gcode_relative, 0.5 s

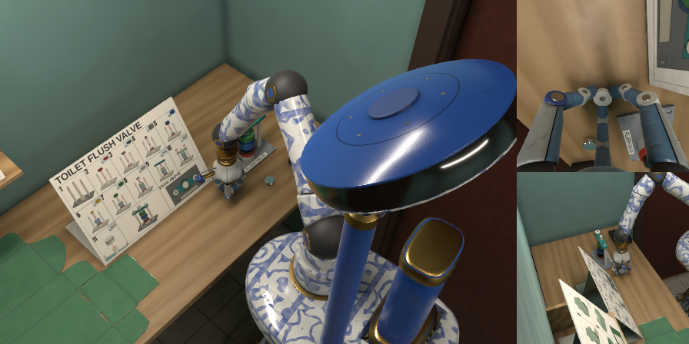R 477 -150 15, 0 0 -100, 61 -80 0, 21, tips 0 -19 146, 16 9 145, -16 9 145. Base. Camera -244 680 1472, 37 -50 -78, -80 -59 0

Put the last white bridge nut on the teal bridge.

G91 G1 X1.0 Y-0.9 Z34.9 A0.0 B0.0 C11.1 S6.4
M100 (thumb) 0.0 -3.2 1.7
M100 (index) 4.5 2.5 3.4
M100 (middle) -4.4 2.5 3.3
